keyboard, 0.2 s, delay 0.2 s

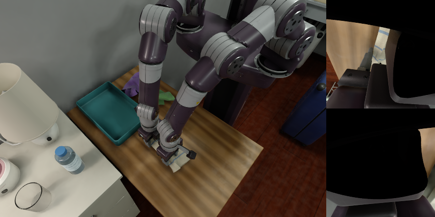R -61 761 399, 0 100 1, -68 1 -74, 43. L 13 761 319, 2 100 1, 68 -2 73, 43. Base. Camera 790, -2 80 60, 100 2 0

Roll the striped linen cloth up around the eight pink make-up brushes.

R> a2 f1 s2 L> a1 f1 s2 x1
